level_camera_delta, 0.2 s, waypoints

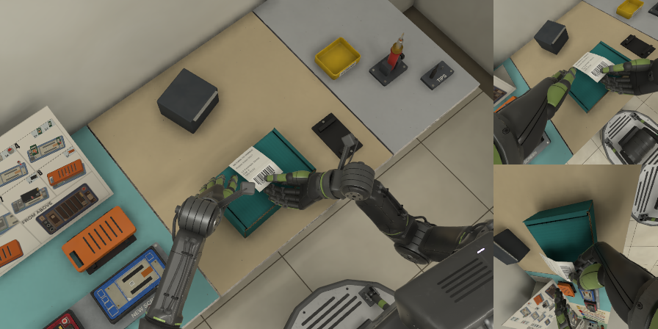R 36 1243 440, -98 9 17, 9 100 -1, 0, tips 15 40 124, 21 51 125, 3 51 125, -12 47 122, -27 49 110. L -44 1209 344, 42 89 -20, 33 -35 -88, 30, tips 56 -104 74, 27 -143 97, 4 -154 102, -18 -145 98, -40 -122 85. Base. Camera 1360, -1 93 36, 100 2 0

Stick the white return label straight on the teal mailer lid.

R501500494500500501500t501511496i499493497m500496498r500500500l500500500 L500501501500500500499t500500501i500500500r500500500l501501501 B500500500
